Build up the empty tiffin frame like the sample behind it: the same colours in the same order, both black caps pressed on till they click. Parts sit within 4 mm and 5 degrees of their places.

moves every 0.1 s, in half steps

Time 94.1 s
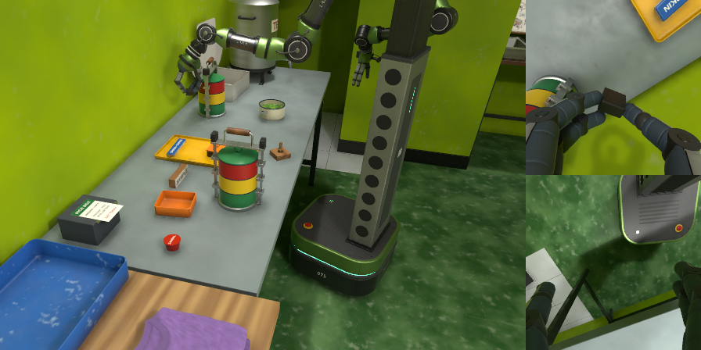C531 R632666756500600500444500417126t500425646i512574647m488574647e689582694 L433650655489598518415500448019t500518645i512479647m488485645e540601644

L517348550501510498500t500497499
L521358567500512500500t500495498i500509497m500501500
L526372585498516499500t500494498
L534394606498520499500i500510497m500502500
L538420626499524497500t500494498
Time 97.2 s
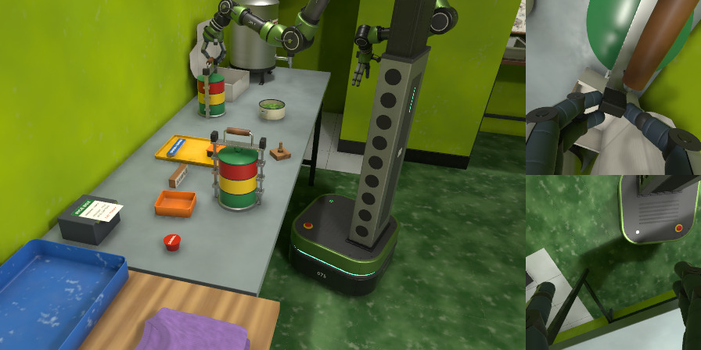C531 R632667756500600500444500417126t500425646i512574647m488574647e689582694 L453637721499598520401501487019t500518645i512480647m488484646e541598664

Lt500495499m500501500
hold
Lt500496499i500506498
Lt500499500i500502500
Lt500501500i500499500m500498500
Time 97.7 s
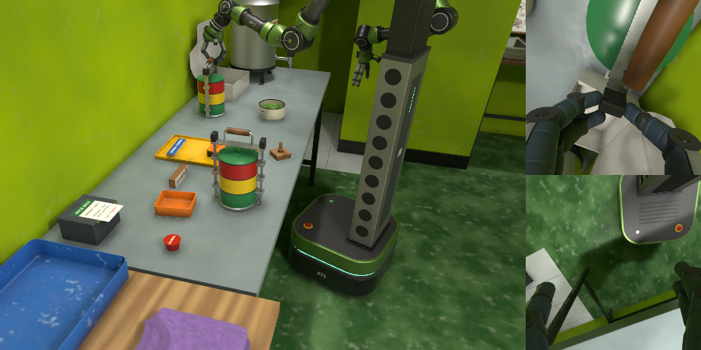C531 R632667756500600500444500417126t500425646i512574647m488574647e689582694 L453637721499598520401501487019t500518645i512480647m488485646e541598664

Lt500502500i500498500m500497500
Lt500503500i500497500m500495500
Lt500504500i500496500m500495500
Lt500505500m500494501
Lt500504500m500495501
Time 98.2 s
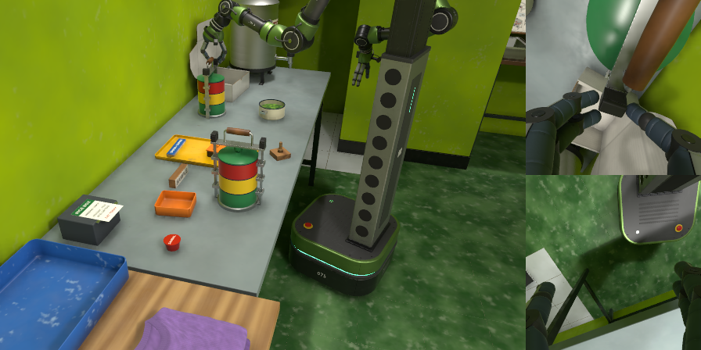C531 R632667756500600500444500417126t500425646i512574647m488574647e689582694 L453638721499598520401501487029t500523646i512476647m488479646e541598664

hold
Lm500498500
L501496498
L501480498
L505464498497500501500
